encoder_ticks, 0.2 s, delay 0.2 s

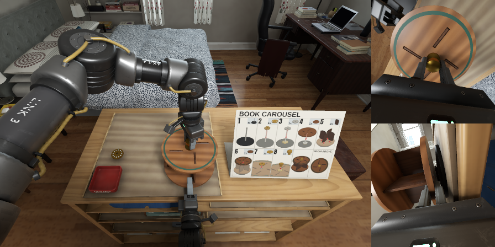R joints 4 -4 -73 67 65 5 -73, 458 37 42, 99 14 0, 0 0 -100, 12. L joints 96 3 -111 82 -70 9 111, 544 48 191, 0 0 -100, 85 53 0, 31. Torso joints 928. Camera 130 10 734, 68 9 -73, 13 -99 0
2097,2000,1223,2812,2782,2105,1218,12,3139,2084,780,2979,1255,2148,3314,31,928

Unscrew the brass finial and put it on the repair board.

2096,1997,1224,2802,2785,2115,1224,0,3124,2092,810,2978,1225,2129,3810,0,930
